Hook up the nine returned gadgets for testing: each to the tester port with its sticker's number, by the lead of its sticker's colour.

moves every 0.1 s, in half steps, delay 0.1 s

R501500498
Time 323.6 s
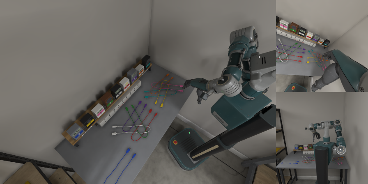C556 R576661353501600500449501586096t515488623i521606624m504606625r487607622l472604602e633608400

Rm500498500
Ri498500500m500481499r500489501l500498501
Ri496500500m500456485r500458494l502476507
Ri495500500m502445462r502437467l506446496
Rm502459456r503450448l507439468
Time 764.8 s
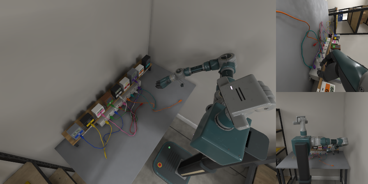C556 R547748431444570544438500421006t515532624i515561625m506544575r490540566l478539560e650664415

B501489517
B502478534
B503469547
B504467550
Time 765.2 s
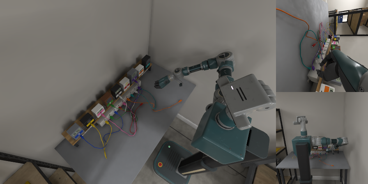C556 R541748432441570540443500418006t515532624i515561625m506544575r490540566l478539560e643664426

B503471544
B502481529
B501492512
hold
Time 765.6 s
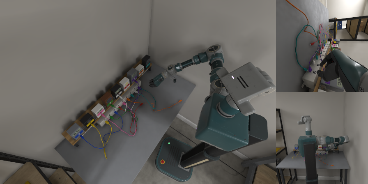C556 R531749435437571533453500412006t515532624i515561625m506544575r490540566l478539560e635664437

hold
hold
hold
hold
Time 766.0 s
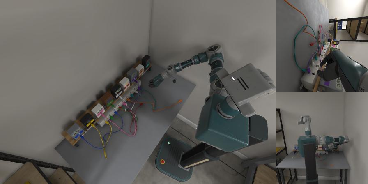C556 R531748434437570534453500412006t515532624i515561625m506544575r490540566l478539560e636664436

hold
hold
R499500497
R494516500
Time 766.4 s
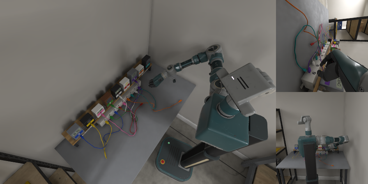C556 R531748434437570534453500412006t515532624i515561625m506544575r490540566l478539560e635664437

R488538504
R482560508
R478574511
R484566509
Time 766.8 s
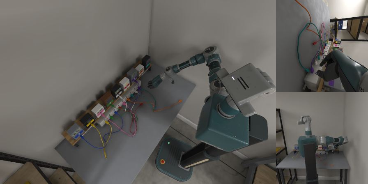C556 R528758436437571533453500412006t515532624i515561625m506544575r490540566l478539560e628671437

R490546504500500500500
R498522499
hold
hold
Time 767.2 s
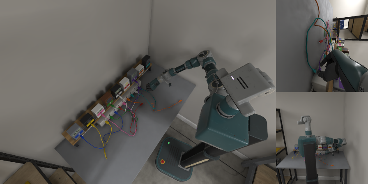C556 R526767438437571533453500412006t515532624i515561625m506544575r490540566l478539560e625676437

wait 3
R499498497
hold
R499498497
hold
hold
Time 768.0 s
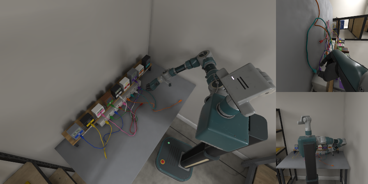C556 R526767438437571533453500412006t515532624i515561625m506544575r490540566l478539560e625676437

R501514498
R501528498
R503538499
R503536499
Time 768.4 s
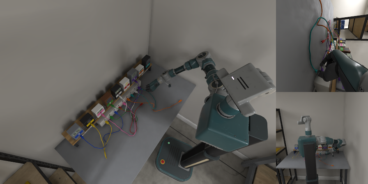C556 R526772438438571533453500412006t515532624i515561625m506544575r490540566l478539560e623680436

R501532496500502500500
R501526496
R501514498
R503504499
